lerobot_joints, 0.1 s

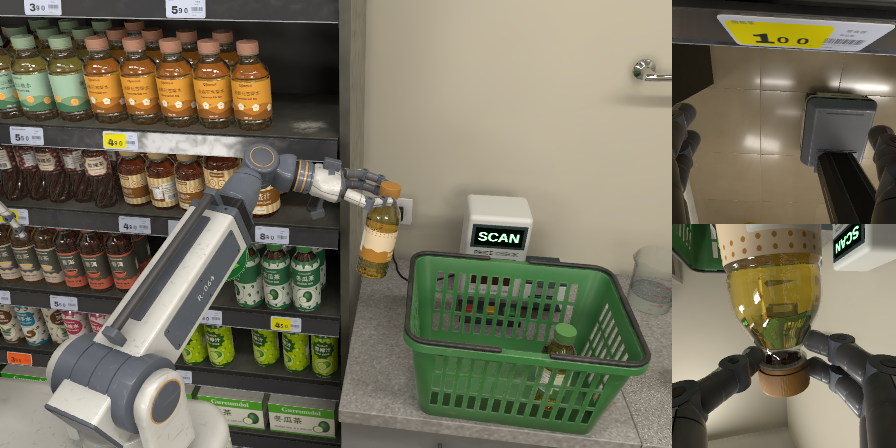R joints 16 110 10 -63 -71 -29, 493 -507 423, 22 -93 -29, 97 23 0, 29, tips 0 -23 145, 12 22 146, -12 24 146. L joints 27 104 137 0 -105 63, 532 414 239, 0 0 -100, 0 -100 0, 126, tips 0 75 145, 12 -74 147, -12 -74 147. Torso joints 715. Camera -427 -553 915, 85 13 -52, 15 -99 -1
{"right_j1.pos": 15.7, "right_j2.pos": 110.4, "right_j3.pos": 10.3, "right_j4.pos": -62.9, "right_j5.pos": -70.5, "right_j6.pos": -29.4, "right_grip.pos": 23, "right_thumb_x.pos": 0.0, "right_thumb_y.pos": -22.7, "right_thumb_z.pos": 144.6, "right_index_x.pos": 11.5, "right_index_y.pos": 22.1, "right_index_z.pos": 146.5, "right_middle_x.pos": -11.5, "right_middle_y.pos": 23.8, "right_middle_z.pos": 146.2, "left_j1.pos": 27.0, "left_j2.pos": 104.5, "left_j3.pos": 137.4, "left_j4.pos": 0.0, "left_j5.pos": -104.6, "left_j6.pos": 63.0, "left_grip.pos": 100, "left_thumb_x.pos": 0.0, "left_thumb_y.pos": 75.2, "left_thumb_z.pos": 145.4, "left_index_x.pos": 11.5, "left_index_y.pos": -74.1, "left_index_z.pos": 146.5, "left_middle_x.pos": -11.5, "left_middle_y.pos": -74.1, "left_middle_z.pos": 146.5, "t1.pos": 715.0}

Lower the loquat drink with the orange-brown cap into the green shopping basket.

{"right_j1.pos": 24.5, "right_j2.pos": 111.7, "right_j3.pos": 22.8, "right_j4.pos": -54.7, "right_j5.pos": -61.3, "right_j6.pos": -37.1, "right_grip.pos": 11, "right_thumb_x.pos": 0.0, "right_thumb_y.pos": -9.7, "right_thumb_z.pos": 139.8, "right_index_x.pos": 11.5, "right_index_y.pos": 12.9, "right_index_z.pos": 143.1, "right_middle_x.pos": -11.5, "right_middle_y.pos": 11.9, "right_middle_z.pos": 143.3, "left_j1.pos": 27.0, "left_j2.pos": 104.5, "left_j3.pos": 137.3, "left_j4.pos": 0.0, "left_j5.pos": -104.5, "left_j6.pos": 63.0, "left_grip.pos": 100, "left_thumb_x.pos": 0.0, "left_thumb_y.pos": 75.2, "left_thumb_z.pos": 145.4, "left_index_x.pos": 11.5, "left_index_y.pos": -74.1, "left_index_z.pos": 146.5, "left_middle_x.pos": -11.5, "left_middle_y.pos": -74.1, "left_middle_z.pos": 146.5, "t1.pos": 715.1}
